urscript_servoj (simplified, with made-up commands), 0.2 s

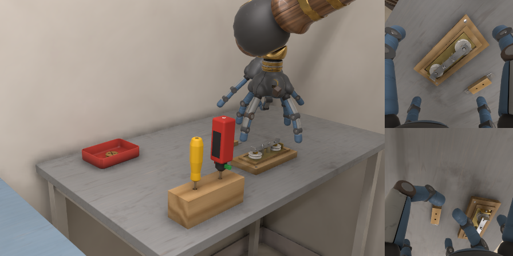R joints 99 100 -140 122 67 -43 -73, 294 -602 118, 0 0 -100, -18 98 0, 26, tips 0 -23 163, 146 0 157, 0 23 163, -146 0 158. L joints -32 60 -87 75 59 -85 -27, 298 -407 110, 0 0 -100, 70 71 0, 195, tips 0 111 179, 110 0 179, 0 -110 179, -110 0 179. Torso joints 516. Base. Camera 496 803 519, 2 -95 -32, -100 -3 2
right: servoj([1.7322, 1.7408, -2.4501, 2.1209, 1.1768, -0.7430, -1.2663])
right: rq_move(221)
right: set_thumb([0.000, -0.023, 0.163])
right: set_index([0.146, 0.000, 0.157])
right: set_middle([0.000, 0.023, 0.163])
right: set_ring([-0.146, 0.000, 0.158])
left: servoj([-0.5603, 1.0389, -1.5132, 1.3140, 1.0356, -1.4835, -0.4651])
left: rq_move(0)
left: set_thumb([0.000, 0.111, 0.179])
left: set_index([0.110, 0.000, 0.179])
left: set_middle([0.000, -0.110, 0.179])
left: set_ring([-0.110, 0.000, 0.179])
set_torso([0.516])
set_base([0.000, 0.000, 0.0000])

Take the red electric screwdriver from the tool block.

right: set_middle([0.000, 0.023, 0.162])
left: servoj([-0.5482, 1.0405, -1.5136, 1.3257, 1.0365, -1.4894, -0.4670])
left: rq_move(5)
left: set_thumb([0.000, 0.104, 0.179])
left: set_index([0.104, 0.000, 0.179])
left: set_middle([0.000, -0.104, 0.179])
left: set_ring([-0.104, 0.000, 0.179])
set_base([0.000, 0.000, 0.0001])
